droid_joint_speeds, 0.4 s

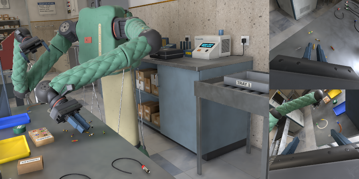R joints 33 31 -18 138 -109 83 25, 599 -73 248, 35 79 -51, 73 -57 -37, 110. L joints 84 37 -102 77 -135 105 124, 935 420 18, 9 79 -60, 99 -12 -1, 18. Torso joints 650. Camera 1652 966 374, -88 -41 -25, -40 91 -7

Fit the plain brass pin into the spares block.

[0.00, 0.00, 0.00, 0.00, 0.00, 0.00, 0.00, 0.00, -0.01, -0.01, 0.00, -0.02, 0.00, -0.01, 0.00, 0.84, 0.000]
